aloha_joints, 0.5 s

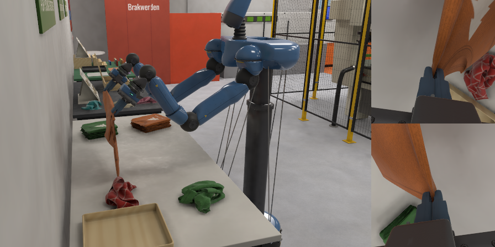R joints -3 53 96 -2 -105 -88, 741 -188 373, 69 0 -73, 73 0 69, 5. L joints 4 53 95 3 -105 -92, 743 254 371, 69 0 -73, -73 0 -69, 4. Torso joints 608. Base. Camera 876 1766 800, -28 -91 -31, -96 29 0
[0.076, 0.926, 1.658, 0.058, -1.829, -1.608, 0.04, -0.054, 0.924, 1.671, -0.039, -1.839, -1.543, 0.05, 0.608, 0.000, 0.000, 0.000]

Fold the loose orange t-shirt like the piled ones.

[0.084, 0.991, 1.606, 0.064, -1.793, -1.615, 0.00, -0.065, 0.990, 1.617, -0.049, -1.801, -1.537, 0.07, 0.608, 0.000, 0.000, 0.000]
